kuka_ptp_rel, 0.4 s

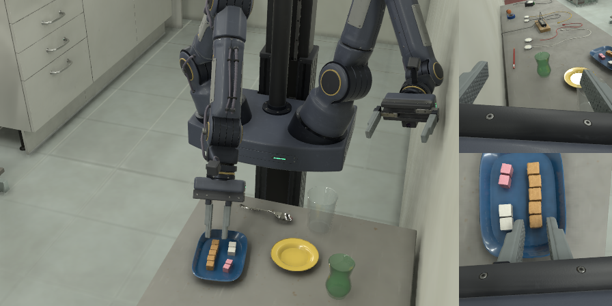R joints -50 57 -35 97 2 7 15, 572 13 32, 56 11 -82, 19 -98 0, 25. L joints 54 -13 -4 139 92 60 23, 367 354 237, 96 -18 -21, -23 -95 -23, 110. Torso joints 448. Camera 1511 341 891, -80 -25 -55, -31 95 1

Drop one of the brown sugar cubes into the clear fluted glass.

R: PTP_REL {A1 0.69, A2 1.04, A3 0.38, A4 -1.01, A5 0.08, A6 -0.15, A7 0.01}
